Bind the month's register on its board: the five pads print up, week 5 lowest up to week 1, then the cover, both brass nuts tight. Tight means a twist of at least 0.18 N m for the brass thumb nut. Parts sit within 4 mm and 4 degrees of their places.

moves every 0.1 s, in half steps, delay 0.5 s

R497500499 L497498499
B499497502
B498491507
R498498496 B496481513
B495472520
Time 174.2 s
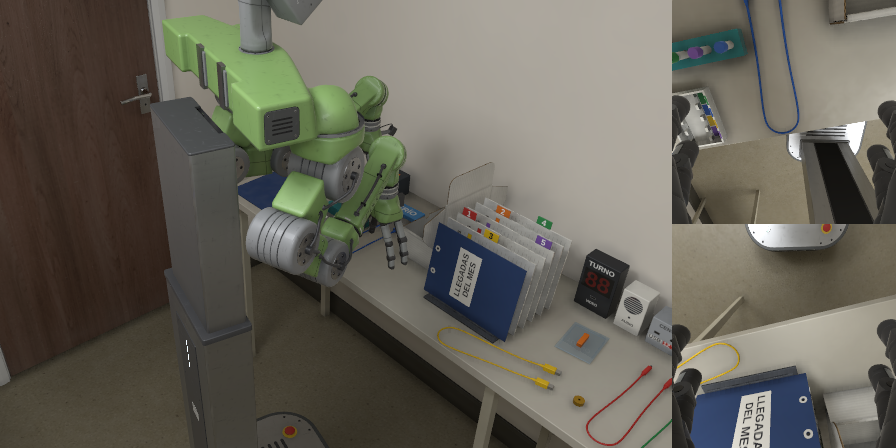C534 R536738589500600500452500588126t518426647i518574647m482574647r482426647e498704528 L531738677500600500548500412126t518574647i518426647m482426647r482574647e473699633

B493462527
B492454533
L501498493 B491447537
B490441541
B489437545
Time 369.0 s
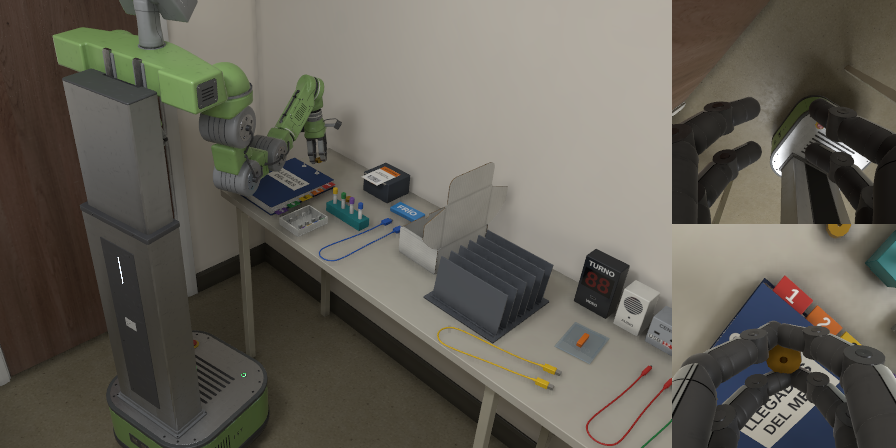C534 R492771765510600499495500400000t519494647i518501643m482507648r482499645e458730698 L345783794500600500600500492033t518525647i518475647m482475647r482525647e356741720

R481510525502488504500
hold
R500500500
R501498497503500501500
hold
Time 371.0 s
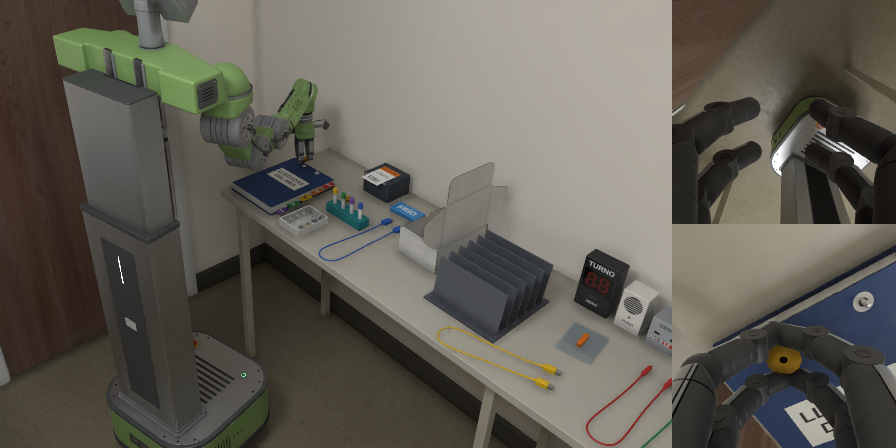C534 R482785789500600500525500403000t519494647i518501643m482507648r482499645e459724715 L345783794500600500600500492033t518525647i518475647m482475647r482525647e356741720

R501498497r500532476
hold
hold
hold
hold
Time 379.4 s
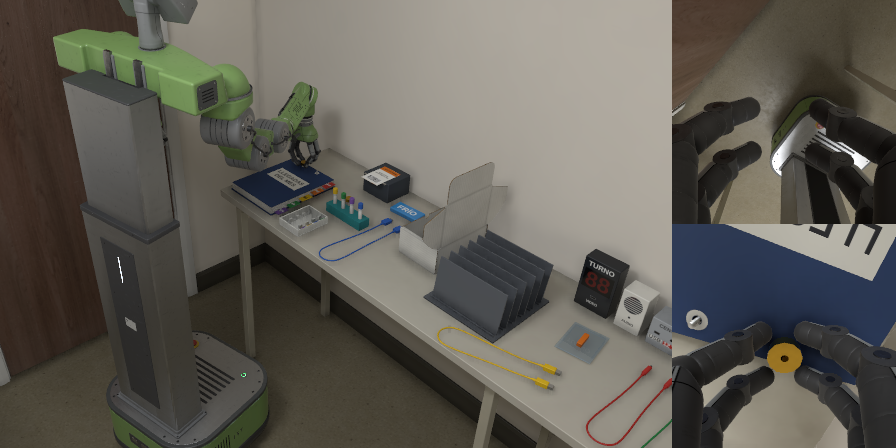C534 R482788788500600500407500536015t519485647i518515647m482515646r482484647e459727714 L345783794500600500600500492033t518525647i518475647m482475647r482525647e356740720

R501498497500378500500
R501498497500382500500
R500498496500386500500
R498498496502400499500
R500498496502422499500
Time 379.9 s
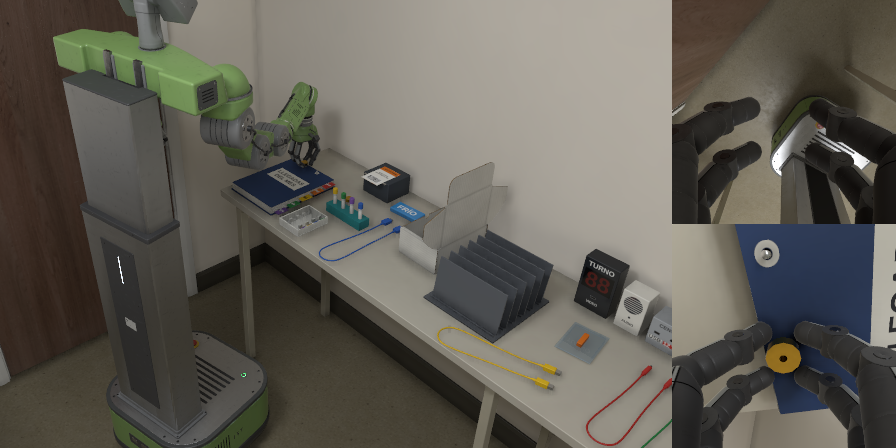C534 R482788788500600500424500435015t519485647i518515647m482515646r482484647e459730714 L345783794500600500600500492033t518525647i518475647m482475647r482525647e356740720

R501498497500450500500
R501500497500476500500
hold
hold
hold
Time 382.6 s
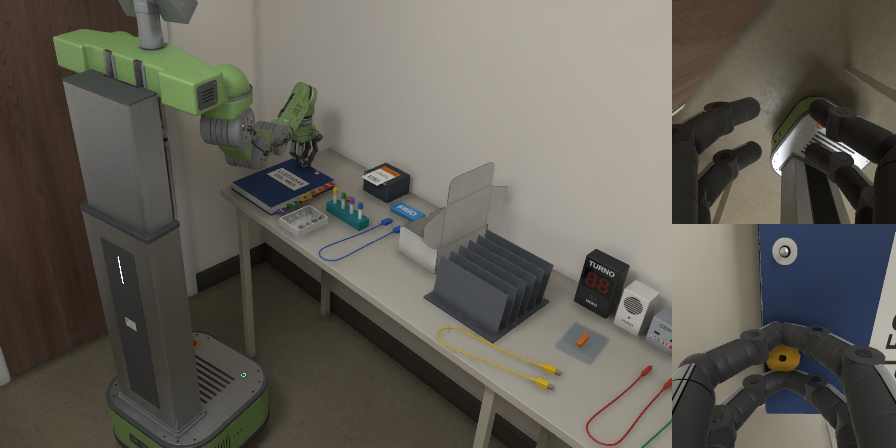C534 R482788788500600500421500438000t519495646i518503645m482504644r482497644e459729715 L345783794500600500600500492033t518525647i518475647m482475647r482525647e356740720

R500498496500620500500
R500498496500620500500
R500498496500620500500m500466476
R500500496501620502500e503488501
R500500496500620500500
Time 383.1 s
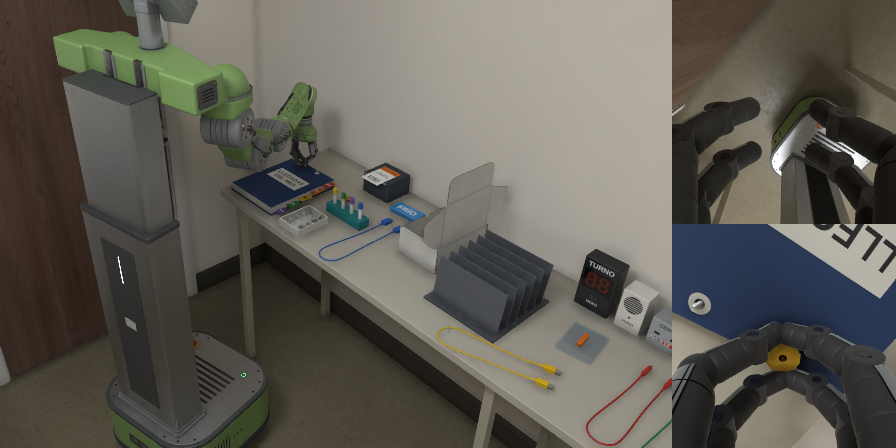C534 R482788788500600500412500547000t519494646i518503645m482505645r482498644e459725714 L345783794500600500600500492033t518525647i518475647m482475647r482525647e356740720

R500500496500620500500e501492502
R500498496500618500500m500465475e501496502
R500498496501618502500e501500502
R500498496500620500500e501500502
R501498497500620500500
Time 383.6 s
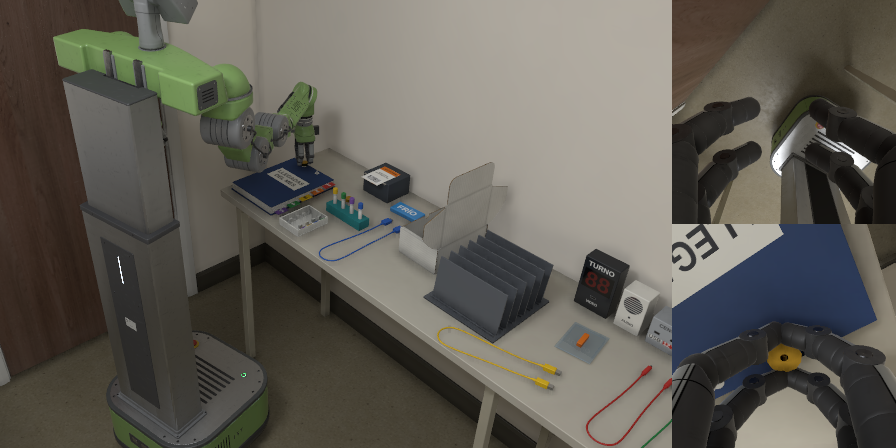C534 R483788788500600500487500599000t519494646i518503645m482506646r482497644e459722714 L345783794500600500600500492033t518525647i518475647m482475647r482525647e356740720

R501498497500620500500e501502502 Le501498502
R500498496502620499500
R500498496500620500500
R500498496500618500500
R500498496500614500500
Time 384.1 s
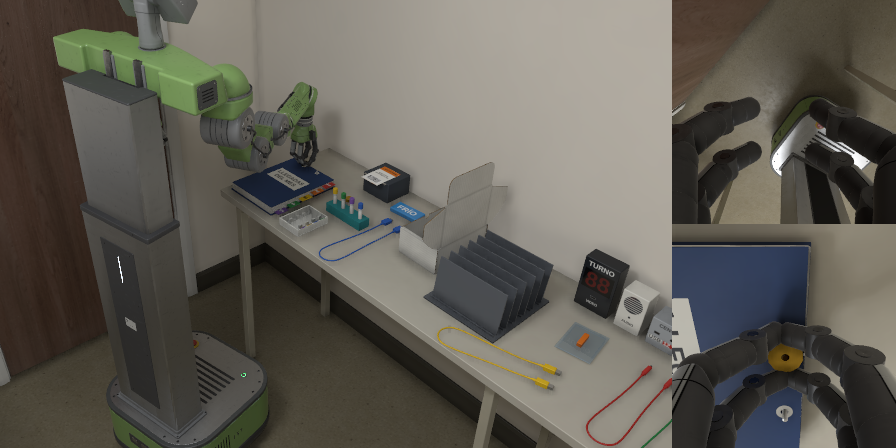C534 R482788788500600500586500552000t519494646i518503645m482506646r482497644e459720715 L345783794500600500600500492033t518525647i518475647m482475647r482525647e356740720

R500498496500608500500
R500498496500588500500
R500498496500564500500
R500498496500536500500
hold
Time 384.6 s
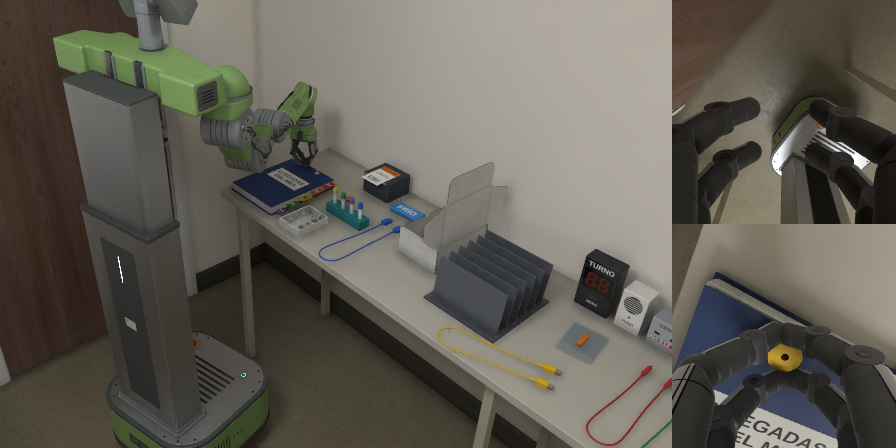C534 R482788788500600500588500452000t519494646i518503645m482506646r482497644e459717715 L345783794500600500600500492033t518525647i518475647m482475647r482525647e356740720

hold
hold
R500498496500492500500t499523486i500470479m500468478r500529480
R500498496500482500500t499511493i500485491m500483490r500514491e500516500 Le501498502
R500498496500458500500t500496499i500505500m500502499r500495500
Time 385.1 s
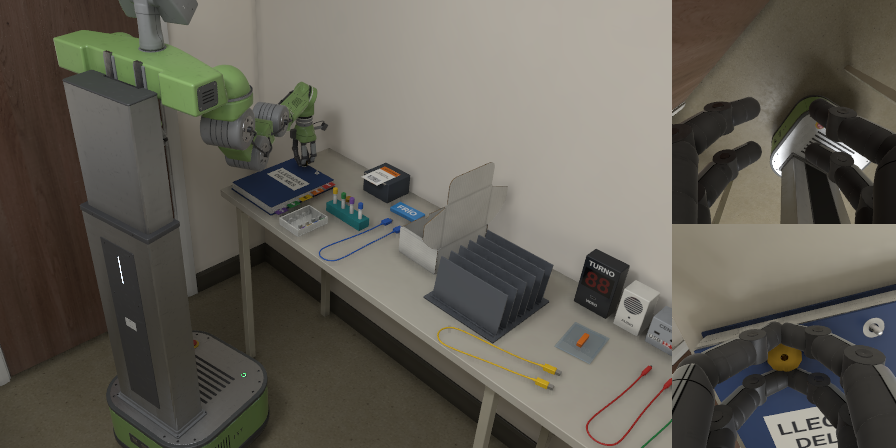C534 R482788788500600500546500411000t519494646i518503645m482506646r482497644e459714715 L345783794500600500600500492033t518525647i518475647m482475647r482525647e356740720

R500500496500434500500t500491501i500512502m500509501r500488502
R500498496500408500500
R498498496500390500500i500509502
R499498498502380499500
R499500498500378500500
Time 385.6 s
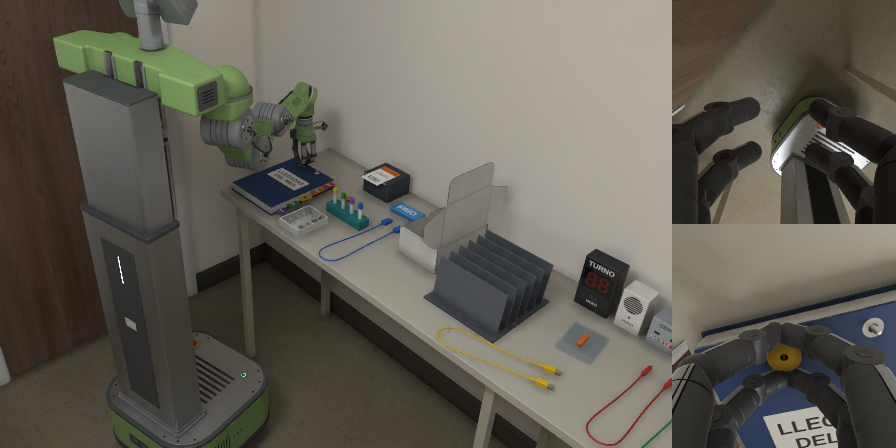C534 R482788788500600500553500415000t519493646i518503645m482506645r482496645e459716715 L345783794500600500600500492033t518525647i518475647m482475647r482525647e356740720

R501498497500378500500
R501496497501378502500
R500498496501380502500
R500500496500380500500
R501498497500378500500
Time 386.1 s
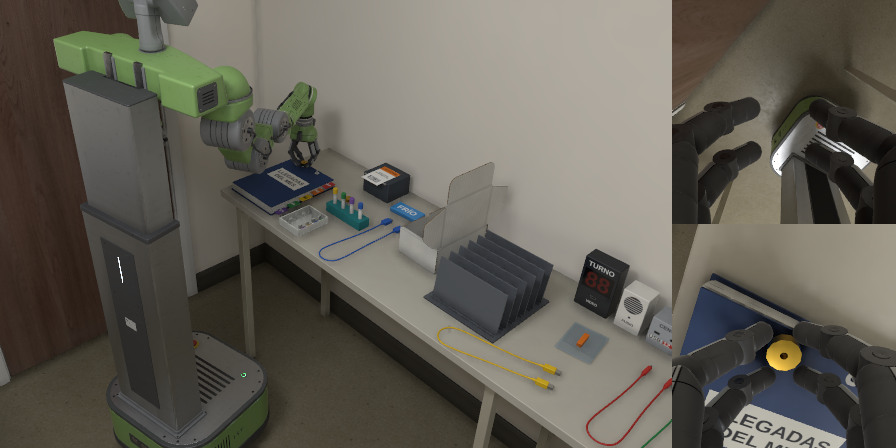C534 R482788788500600500599500488014t519485647i518515647m482515646r482485646e459720714 L345783794500600500600500492033t518525647i518475647m482475647r482525647e356740720

R499498498500378500500
R501498497500378500500
R500500496500378500500
R501498497500378500500
R499498498500380500500
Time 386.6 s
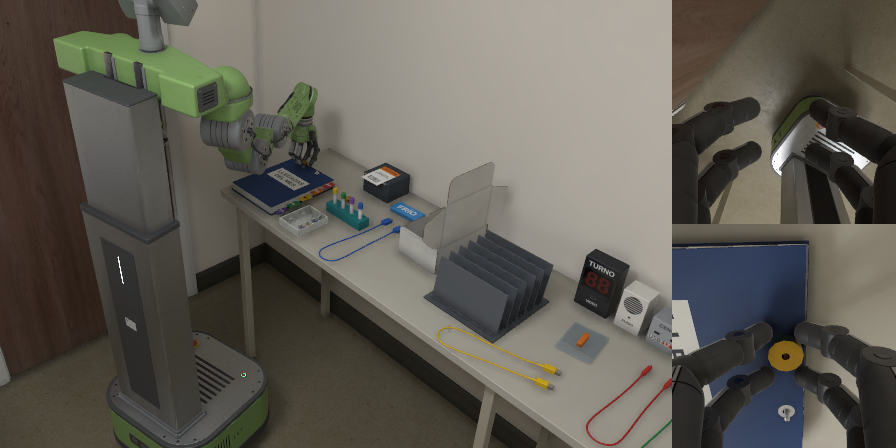C534 R482788788500600500567500575015t519485647i518515647m482515647r482485646e459723714 L345783794500600500600500492033t518525647i518475647m482475647r482525647e356740720

R499500498500380500500
R501498497500378500500
R501498497500378500500
R500498496500378500500
R498498496500380500500
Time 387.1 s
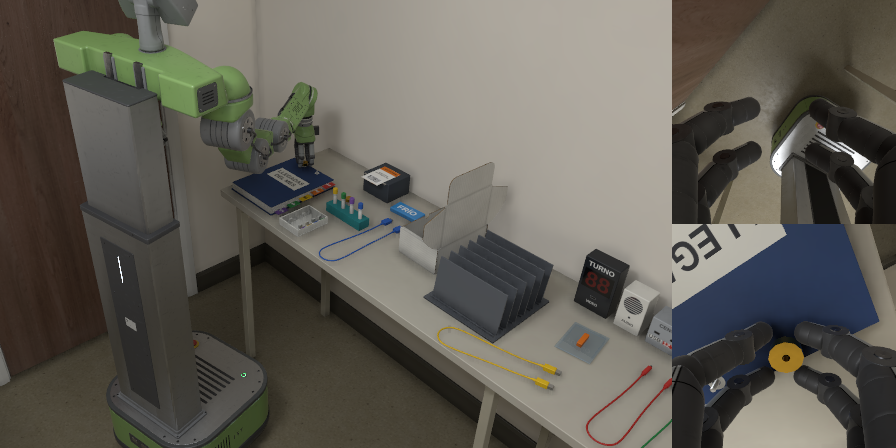C534 R483788788500600500456500590015t519485647i518516647m482515647r482485646e459727714 L345783794500600500600500492033t518525647i518475647m482475647r482525647e356740720

R499498498500378500500
R501498497500378500500
R501498497500378500500
R501498497501380502500
R500498496500380500500
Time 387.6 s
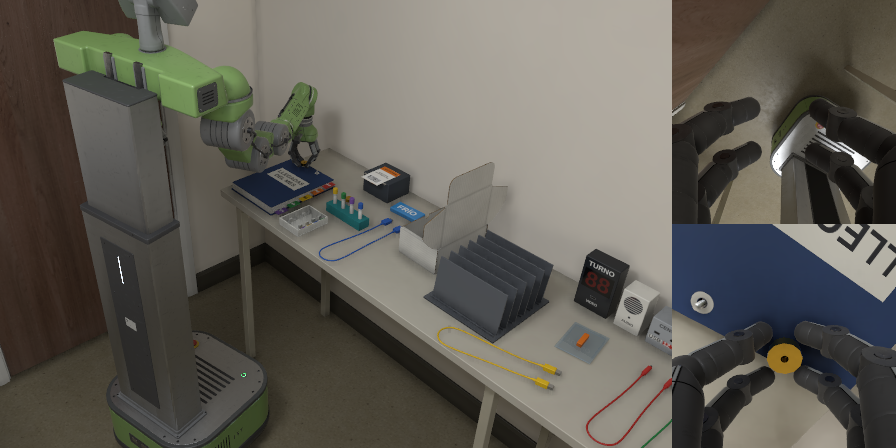C534 R482788788500600500400500504015t519485647i518516647m482515647r482485646e459730714 L345783794500600500600500492033t518525647i518475647m482475647r482525647e356740720

R500498496500384500500
R498500496500390500500
R501498497500410500500
R501498497502434499500
R501498497502464499500
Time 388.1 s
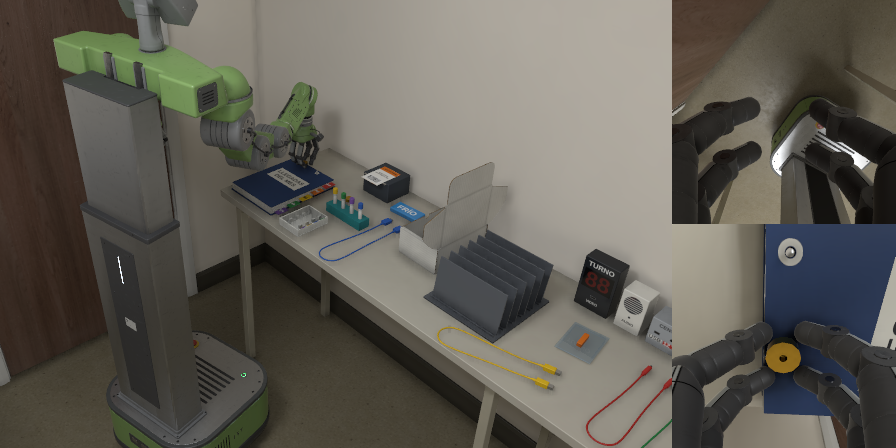C534 R482788788500600500448500414015t519485647i518516647m482515647r482485646e459732715 L345783794500600500600500492033t518525647i518475647m482475647r482525647e356740720

hold
hold
hold
Rt500506500i500495500m500495500r500505500
hold
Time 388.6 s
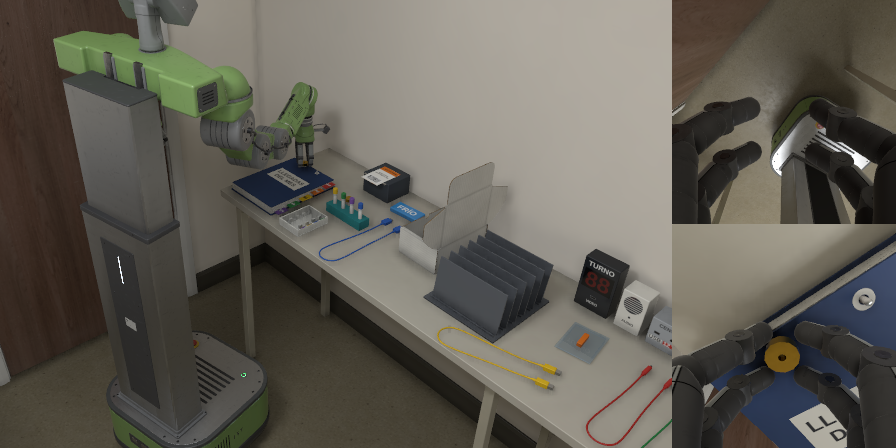C534 R483788788500600500521500402015t519485647i518516647m482515647r482485646e459733715 L345783794500600500600500492033t518525647i518475647m482475647r482525647e356740720

Rt500506500i500495500m500495500r500505500
Rt500506500i500495500m500495500r500505500
Rt500506500i500495500m500495500r500505500
Ri500495500m500495500r500505500
R498498496501506502500t500502499i500498499m500498499r500502499
R498498496501518502500t500511494i500484492m500485492r500515492
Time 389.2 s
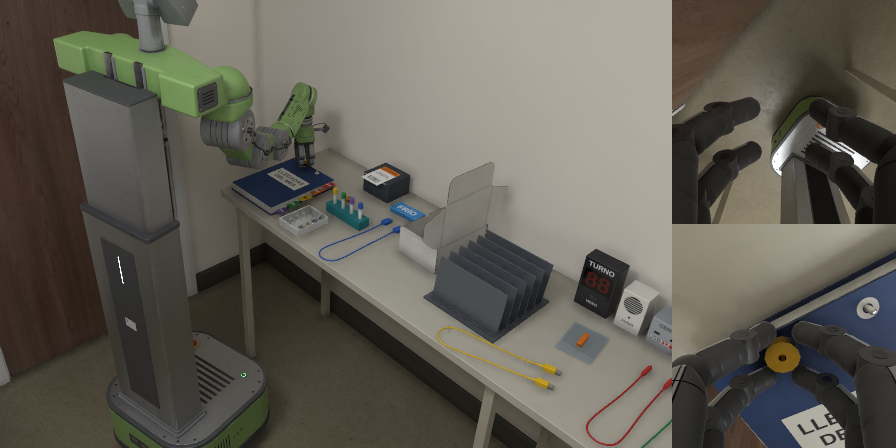C534 R483788788500600500526500403006t519490647i518512647m482511647r482488647e459733715 L345783794500600500600500492033t518525647i518475647m482475647r482525647e356740720

R500498496500540500500t500520488i500472483m500473483r500527483
R501498497500566500500t499517490i500476486m500478487r500523487
R499498498500590500500t499516490i500477486m500477486r500524486
R500498496500608500500t499518490i500476485m500477486r500524486
R500498496500616500500t500519489i500474484m500475485r500525485
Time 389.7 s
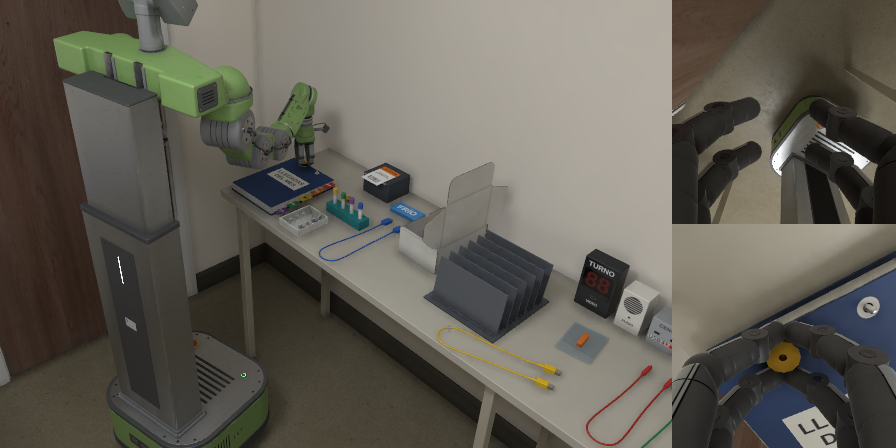C534 R482788788500600500523500403000t519494647i518508647m482506647r482493647e459733714 L345783794500600500600500492033t518525647i518475647m482475647r482525647e356740720

R500498496500620500500t499522487i500471481m500472482r500528482
R501498497500620500500t499525484i500467477m500469478r500531478
R501498497500620500500t499526483i500466476m500467477r500533477
R500498496500620500500
R500498496501618502500
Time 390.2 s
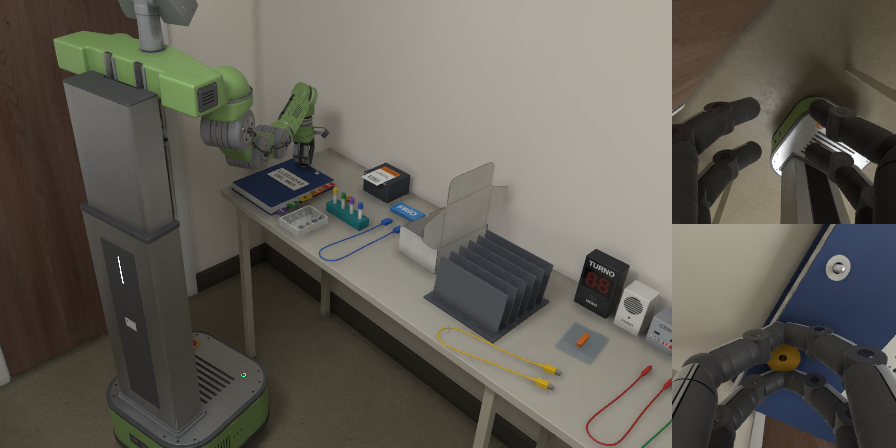C534 R482788788500600500454500411000t519496646i518505645m482503644r482496645e459731714 L345783794500600500600500492033t518525647i518475647m482475647r482525647e356740720

R500498496501618502500m500467476r500532477e501492497
R500498496500620500500
R500498496500620500500
R500498496500620500500
R499500494500620500500
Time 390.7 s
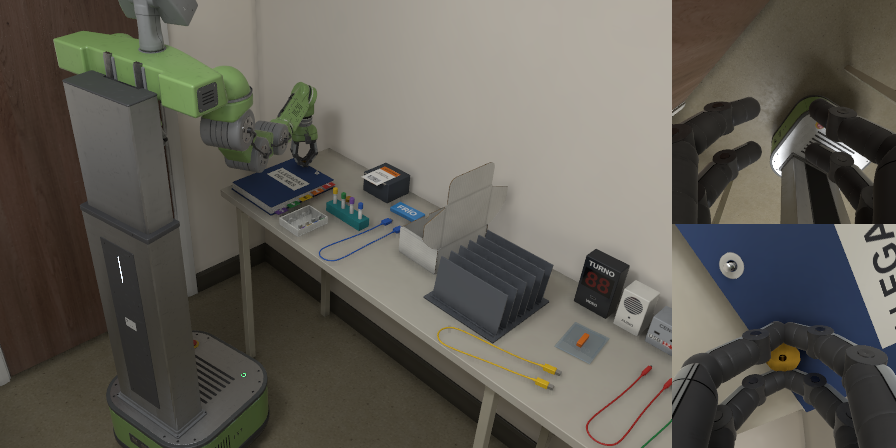C534 R482788788500600500400500497000t519496646i518505645m482503645r482497644e459728714 L345783794500600500600500492033t518525647i518475647m482475647r482525647e356740720

R499500494500618500500
R500500496500618500500e501488502
R500498496500620500500
R500500496500620500500
R500500496500620500500m500464474e500498500 Le501498502
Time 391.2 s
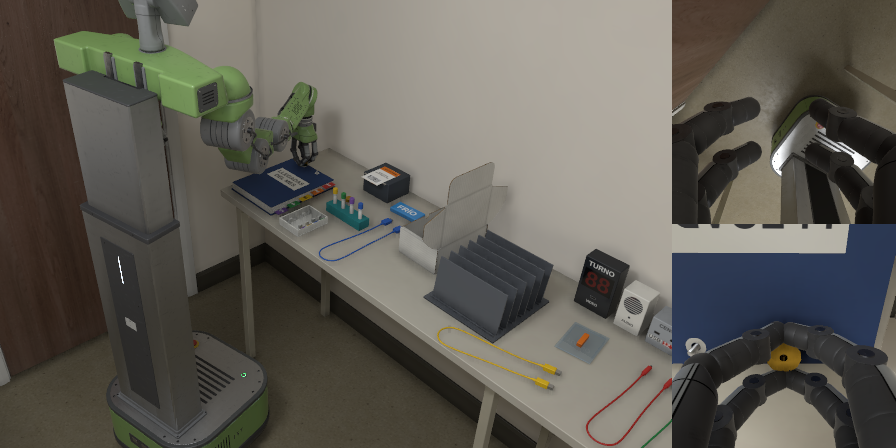C534 R482788788500600500448500585000t519496646i518505645m482504645r482498644e459724714 L345783794500600500600500492033t518525647i518475647m482475647r482525647e356740720

R498500496501620502500
R500500496502618499500
R501498497500618500500
R501498497500620500500
R501498497500620500500
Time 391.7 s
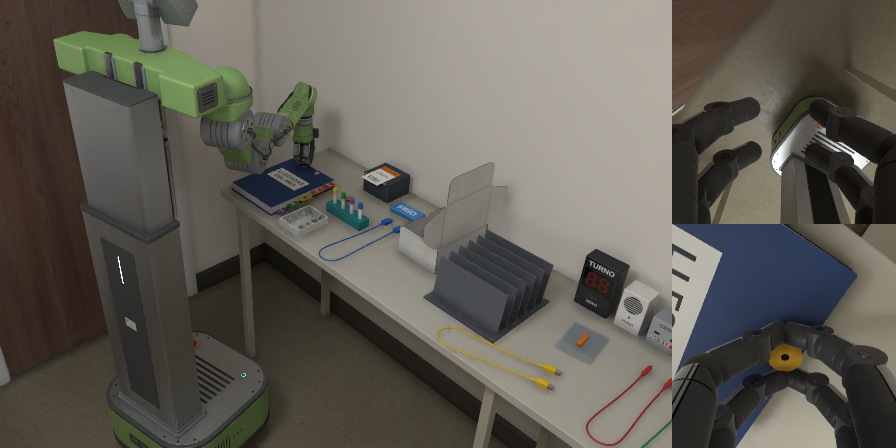C534 R482788788500600500538500592000t519496646i518505645m482506646r482497644e459721714 L345783794500600500600500492033t518525647i518475647m482475647r482525647e356740720

R500498496500620500500
R500498496502618499500
R502500495500614500500
R500498496500598500500
R500498496500576500500
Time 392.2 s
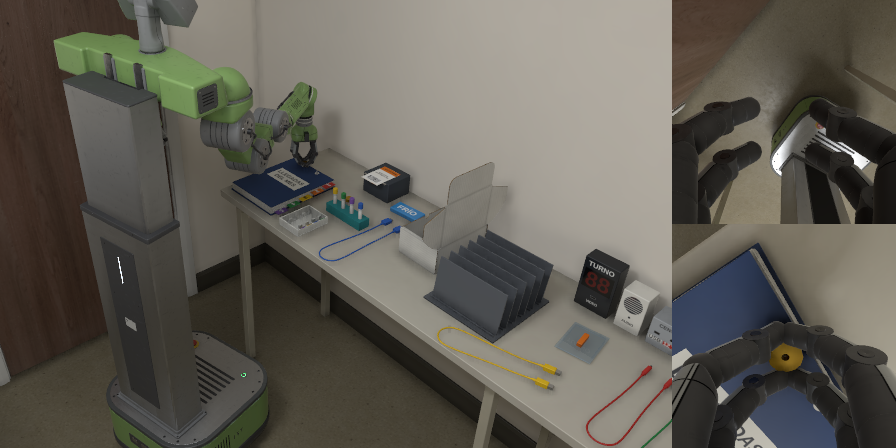C534 R482788788500600500599500513000t519496646i518505645m482506646r482497644e459717715 L345783794500600500600500492033t518525647i518475647m482475647r482525647e356740720

R500498496500548500500
R500498496500522500500
hold
Rt499521487i500472482m500470481r500525484
R498498496500500500500t499519489i500475485m500473484r500523487
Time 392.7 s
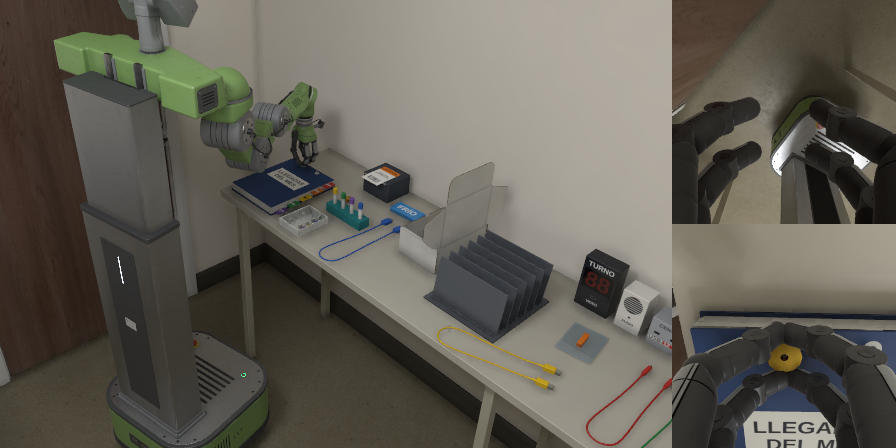C534 R482788788500600500559500420000t519496646i518505645m482506646r482497644e459714715 L345783794500600500600500492033t518525647i518475647m482475647r482525647e356740720

hold
Rm500473483r500523486
R500500496500496500500t500517490i500477487m500476485r500520488
R500500496500490500500t500506495i500490494m500488493r500508495e500512500
R500500496500472500500t500494500i500504500m500503499r500494501
R498498496500448500500t499490500i500510501m500509500r500489502
R499498498500422500500t499491501
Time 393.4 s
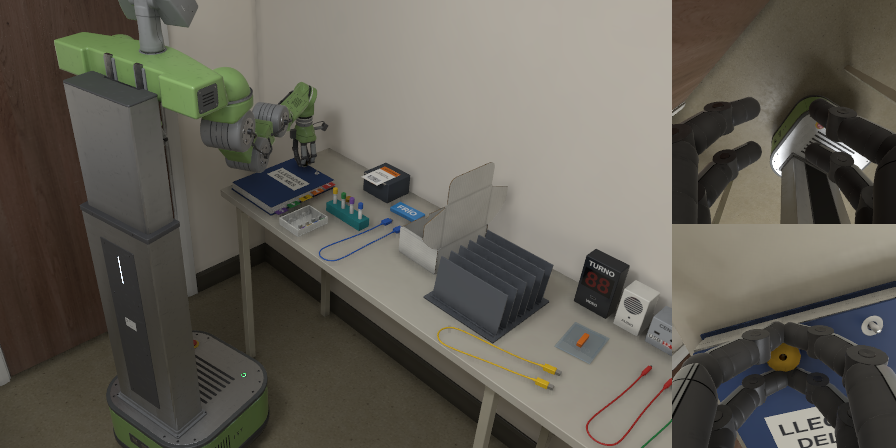C534 R483788788500600500546500411000t519496646i518505645m482506647r482497645e459714715 L345783794500600500600500492033t518525647i518475647m482475647r482525647e356740720

R499498498501398502500i500508502
R501498497501384502500
R501498497502380499500i500501500
R501498497502378499500r500499500
R500498496500378500500
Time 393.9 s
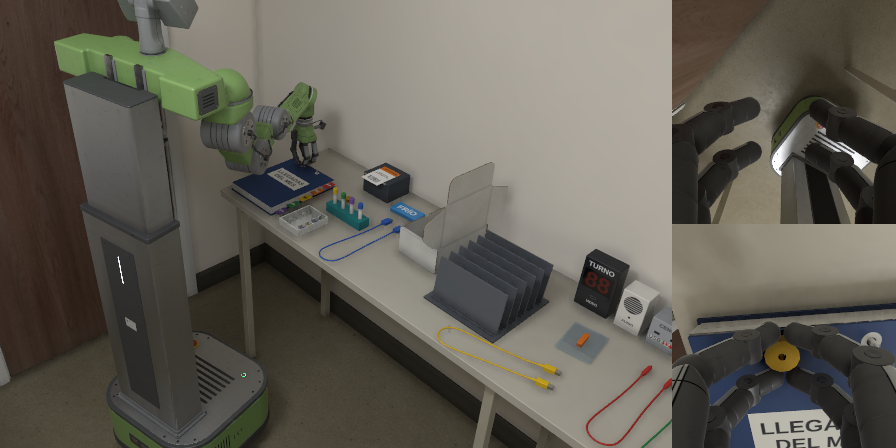C534 R482788788500600500574500432009t518487646i518512646m482512646r482488646e459717715 L345783794500600500600500492033t518525647i518475647m482475647r482525647e356740720

R501498497500378500500
R501498497500378500500
R501498497500378500500
R501498497500380500500
R500498496500380500500
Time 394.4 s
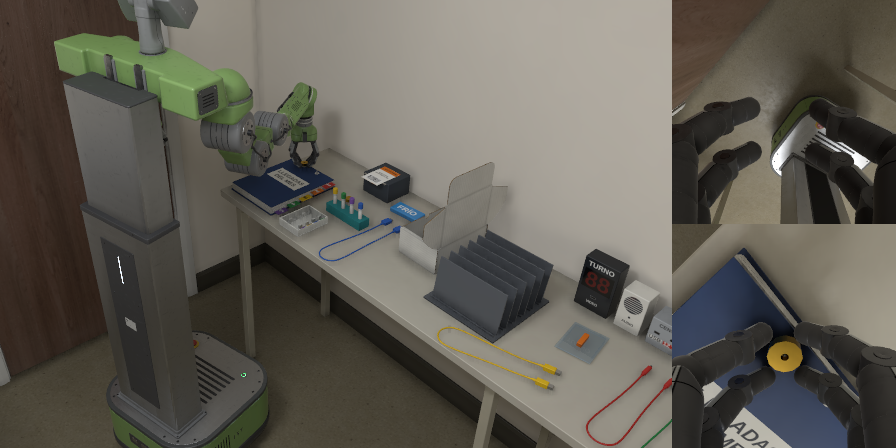C534 R482788788500600500595500530014t518485647i518515646m482515646r482485647e459721714 L345783794500600500600500492033t518525647i518475647m482475647r482525647e356740720

R498498496500378500500
R499498498500378500500
R499498498500378500500
R501498497500378500500
R500500496500378500500
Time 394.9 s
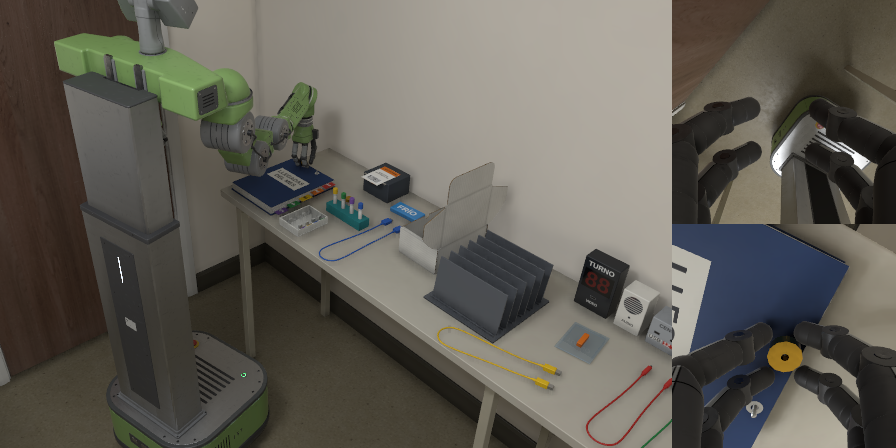C534 R483788788500600500529500596014t518485647i518515646m482515646r482485647e459724714 L345783794500600500600500492033t518525647i518475647m482475647r482525647e356740720

R501498497500380500500
R500500496500380500500
R501498497500378500500
R501498497500378500500
R501498497500378500500
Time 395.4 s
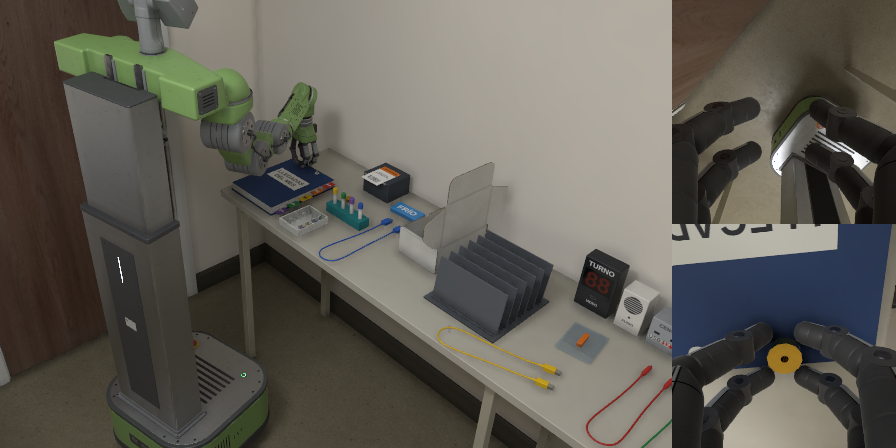C534 R482788788500600500423500563014t518485647i518515646m482515646r482485647e459729714 L345783794500600500600500492033t518525647i518475647m482475647r482525647e356740720

R498500496500378500500
R498498496500378500500
R501498497502380499500
R501498497502382499500
R501498497500386500500
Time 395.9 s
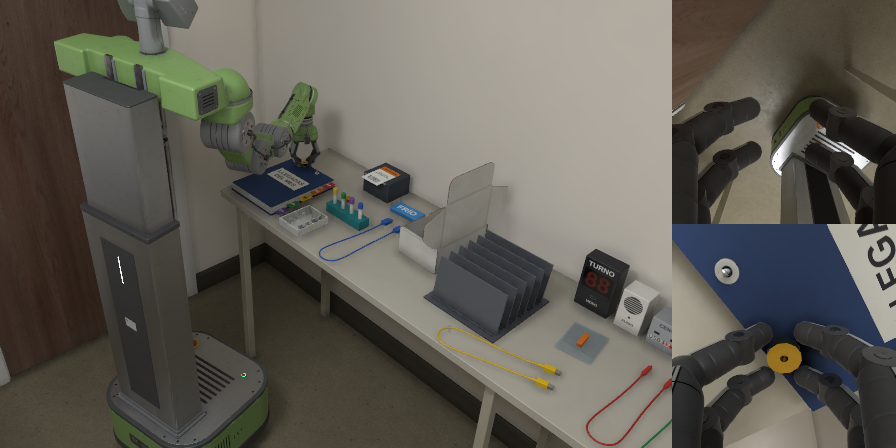C534 R483788788500600500404500472014t518485647i518515646m482515646r482485647e459731714 L345783794500600500600500492033t518525647i518475647m482475647r482525647e356740720

R499498498500400500500
R499498498500422500500
R500500496500450500500
R500498496500476500500
hold
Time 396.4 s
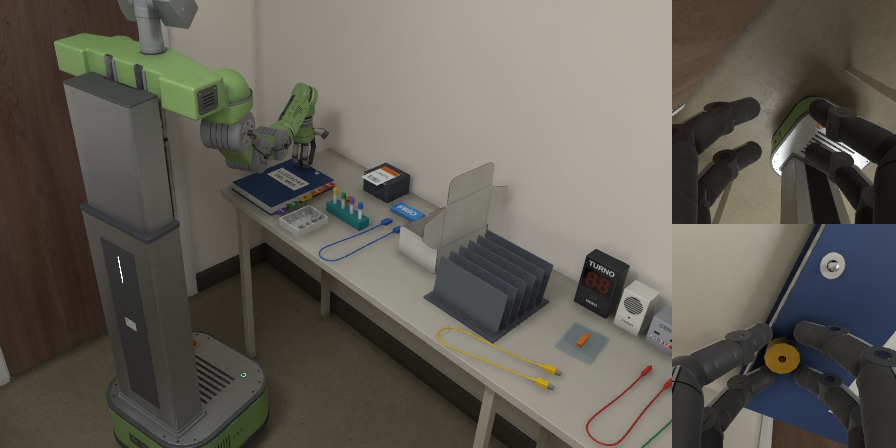C534 R483788788500600500477500403014t518485647i518515646m482515646r482485647e459733714 L345783794500600500600500492033t518525647i518475647m482475647r482525647e356740720

hold
hold
Rt500505500i500496500m500495500r500505500
hold
Rt500505500i500496500r500505500
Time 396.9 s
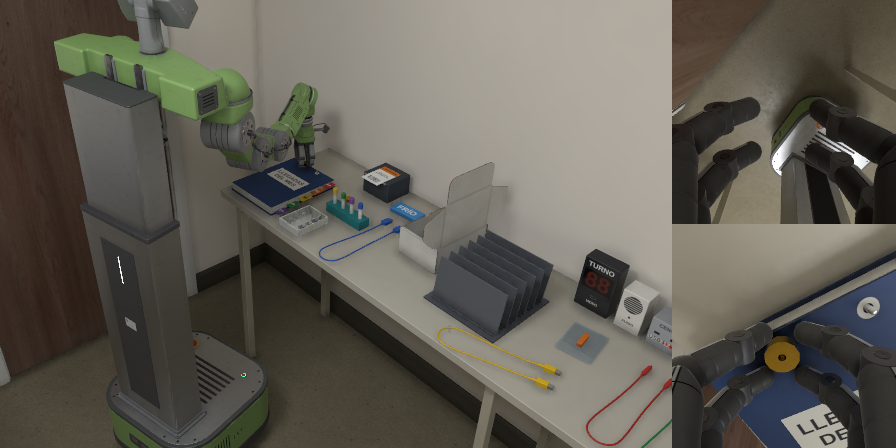C534 R482788788500600500527500404014t518485647i518515646m482515646r482485647e459734715 L345783794500600500600500492033t518525647i518475647m482475647r482525647e356740720

Rt500505500i500495500m500495500r500505500
Rt500500499i500495500m500495500r500505500
Rt500499500i500495500m500495500r500505500
R499498498500506500500i500495500m500495500r500505500
R499498498500520500500t500507498i500493497m500493497r500508496
R501498497502542499500t500518492i500479488m500479488r500522487
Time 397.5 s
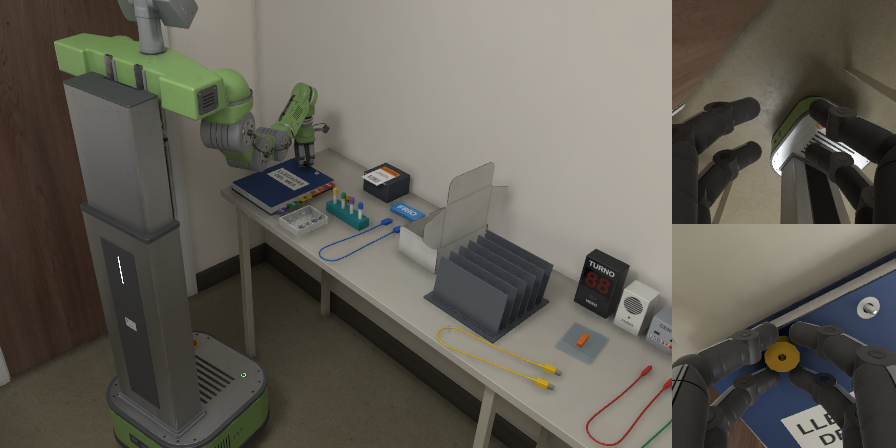C534 R482788788500600500526500404006t518489647i518511646m482511646r482489647e459734715 L345783794500600500600500492033t518525647i518475647m482475647r482525647e356740720

R501498497502566499500t500525486i500469478m500468477r500532477
R500498496501590502500t500525485i500467476m500465475r500535475
R500498496501606502500i500469477m500467476r500534475
R501496497500616500500t500521487i500472481m500470479r500531479
R501496497500620500500t500524485i500469478m500467476r500534476
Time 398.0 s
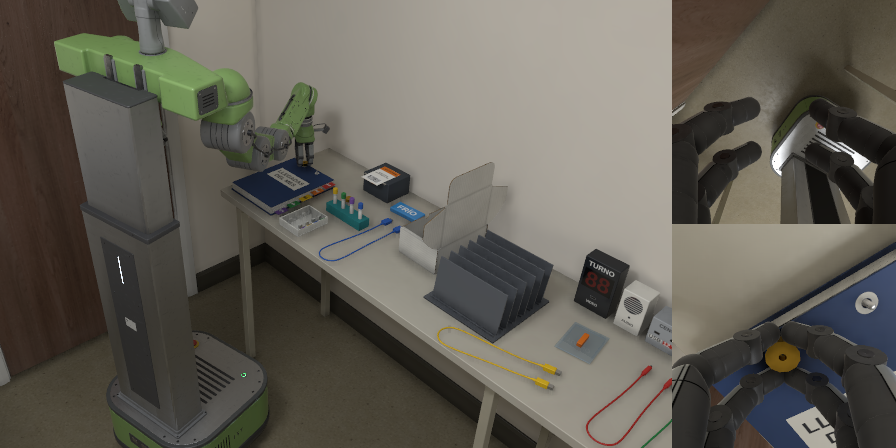C534 R482788788500600500512500401000t518493646i518505646m482505646r482494646e459734715 L345783794500600500600500492033t518525647i518475647m482475647r482525647e356740720

R501496497500620500500
R501498497500620500500
R501498497500620500500
R500496496500618500500
R502498495500618500500t499525484e500490500
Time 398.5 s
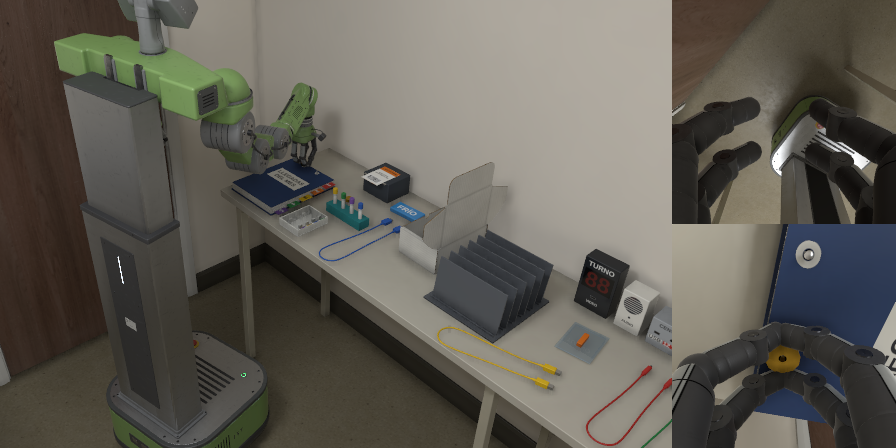C534 R482788788500600500436500423000t519495645i518502643m482503645r482497645e459732714 L345783794500600500600500492033t518525647i518475647m482475647r482525647e356740720

R502498495500620500500
R502498495500620500500
R502498495500620500500
R500498496500620500500r500535475
R499498494500618500500
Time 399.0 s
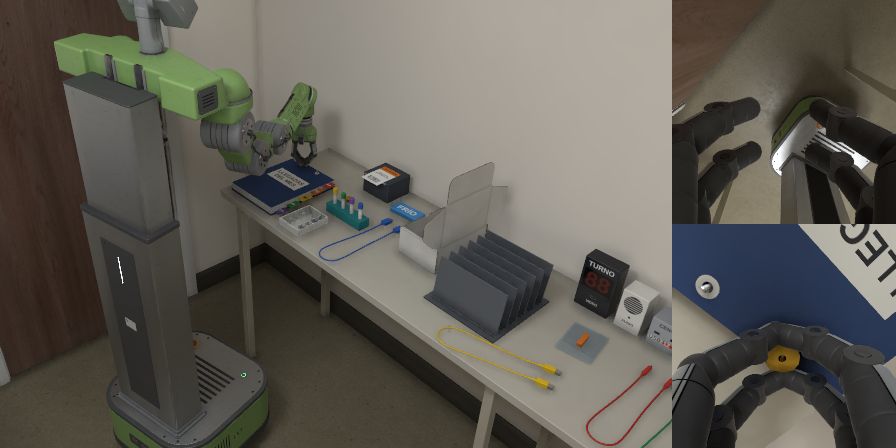C534 R482788788500600500401500517000t519494646i518501643m482503645r482496645e459728714 L345783794500600500600500492033t518525647i518475647m482475647r482525647e356740720

R499498494500618500500e501488502
R500500496501620502500r500535474
R500500496501620502500e503498501
R499498494500620500500
R499500494500618500500
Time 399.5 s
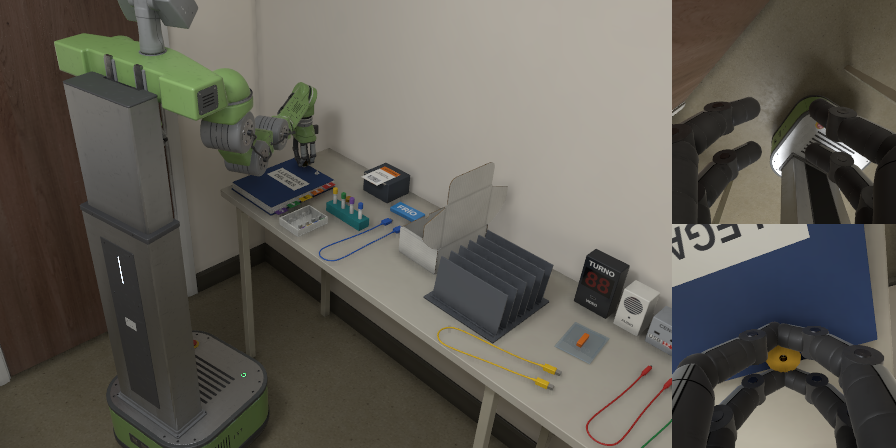C534 R482788788500600500467500594000t519494646i518501643m482505645r482496646e459724714 L345783794500600500600500492033t518525647i518475647m482475647r482525647e356740720

R500498496500618500500
R501500497500620500500t500527483i500471480
R501500497500620500500
R501500497500620500500
R501500497500620500500
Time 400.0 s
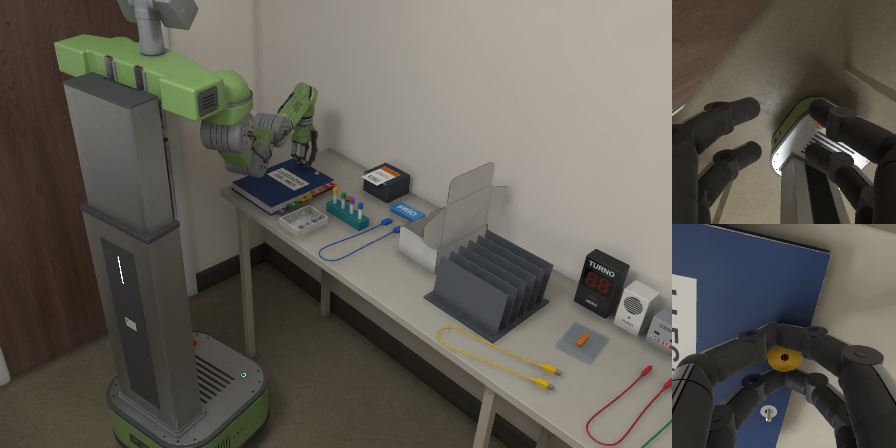C534 R482788788500600500565500576000t519493646i518500643m482505645r482496646e459722714 L345783794500600500600500492033t518525647i518475647m482475647r482525647e356740720

R502500495500616500500
R502500495500612500500
R502500495500598500500
R502500495500578500500
R500500496500550500500
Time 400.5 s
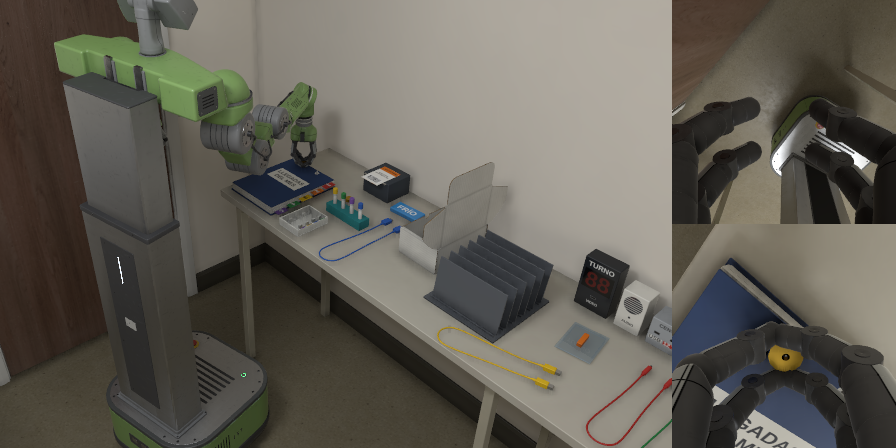C534 R482788788500600500596500471000t519492647i518500642m482505645r482496646e459715715 L345783794500600500600500492033t518525647i518475647m482475647r482525647e356740720

R499500494500524500500
hold
hold
hold
R500500496500492500500t500525485i500475483m500468478r500532478
